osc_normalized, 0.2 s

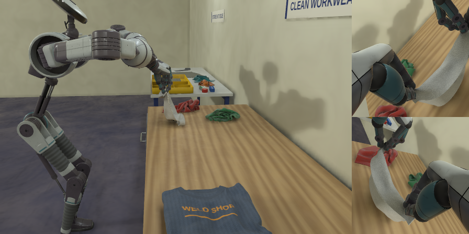R 645 -44 1045, 13 4 -99, 72 68 12, 0, tips 19 46 153, 30 56 152, 6 63 154. L 656 165 1048, 15 -2 -99, -88 45 -14, 0, tips 18 -44 154, 25 -64 155, 5 -63 153. Base. Camera 588 -1849 1417, 7 96 -29, 100 -7 0

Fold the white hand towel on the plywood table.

[0.035, -0.051, 0.179, -0.021, -0.031, -0.046, 1.00, 0.000, 0.000, 0.000, 0.000, 0.000, 0.000, 0.000, 0.000, 0.000, 0.030, -0.033, 0.182, 0.017, -0.034, -0.023, 1.00, 0.000, 0.000, 0.000, 0.000, 0.000, 0.000, 0.000, 0.000, 0.000, 0.000, 0.000, 0.000]
